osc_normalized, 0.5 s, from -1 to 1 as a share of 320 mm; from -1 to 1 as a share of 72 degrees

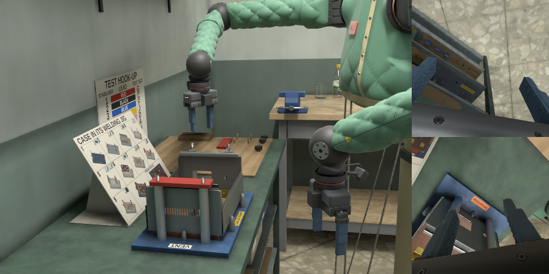R 624 -188 228, 0 0 -100, -89 -46 -1, 59. L 453 456 102, 0 0 -100, 0 100 0, 110. Base. Camera 871 1358 583, -16 -96 -24, -98 18 -4

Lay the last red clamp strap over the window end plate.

[-0.137, -0.385, -0.104, 0.001, -0.002, -0.162, -0.07, 0.000, 0.000, 0.000, 0.000, 0.000, 0.000, -1.00, 0.000, 0.000, 0.000]
